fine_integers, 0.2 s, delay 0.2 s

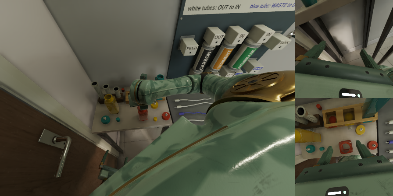R 354 -213 971, 36 -18 -92, -46 -89 0, 73. L 285 34 726, 68 -62 -39, -73 -52 -46, 110. Base. Head -39 54. Camera 102 -46 1429, 46 -37 -81, -63 -78 0
35352,-21297,97053,28992,-7043,6103,7325,28537,3365,72597,20472,-14799,16610,11000,0,0,0,-6818,9434

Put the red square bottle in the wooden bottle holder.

35336,-21378,95880,29027,-7050,6036,7325,28528,3369,72592,20472,-14800,16608,11000,-1,-3,-1,-6817,9434
